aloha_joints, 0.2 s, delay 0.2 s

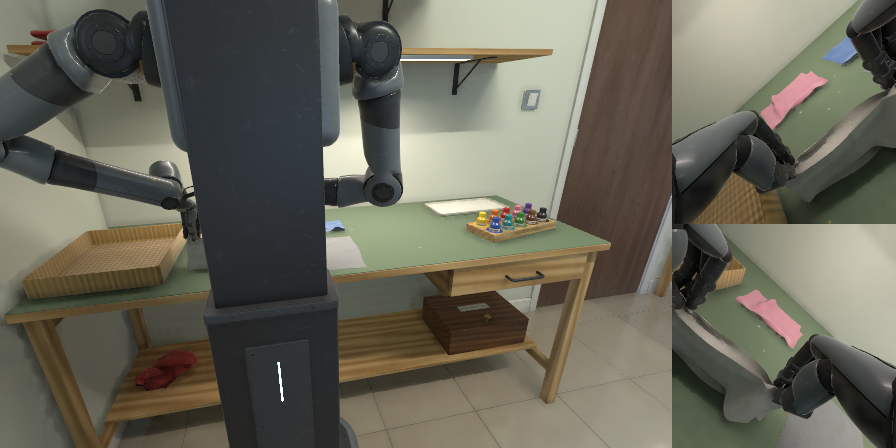R joints 9 16 -68 104 -16 -79 69, 382 51 103, -8 -1 -100, 99 9 -8, 0, tips 17 33 123, 24 48 124, 6 47 124, -13 48 121. L joints -4 68 -52 124 0 -48 72, 389 236 102, -8 -1 -100, -99 8 8, 0, tips 17 -33 123, 23 -47 124, 6 -48 124, -13 -48 121. Torso joints 810. Base. Camera -621 -20 489, 92 -17 -36, -19 -98 -2
[-0.072, 1.190, -0.910, 2.159, 0.006, -0.831, 1.262, 0.00, 0.017, -0.033, 0.123, 0.023, -0.047, 0.124, 0.006, -0.048, 0.124, -0.013, -0.048, 0.121, 0.157, 0.288, -1.189, 1.816, -0.279, -1.379, 1.199, 0.00, 0.017, 0.033, 0.123, 0.024, 0.048, 0.124, 0.006, 0.047, 0.124, -0.013, 0.048, 0.121, 0.810, 0.000, 0.000, 0.000]

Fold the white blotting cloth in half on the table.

[0.139, 1.105, -0.984, 2.009, 0.277, -0.880, 1.118, 0.00, 0.021, -0.065, 0.109, 0.022, -0.029, 0.114, 0.006, -0.041, 0.120, -0.013, -0.048, 0.121, 0.248, 0.221, -1.092, 1.656, -0.084, -1.349, 1.104, 0.00, 0.021, 0.063, 0.110, 0.023, 0.030, 0.115, 0.006, 0.038, 0.119, -0.013, 0.047, 0.121, 0.811, 0.000, 0.000, 0.000]
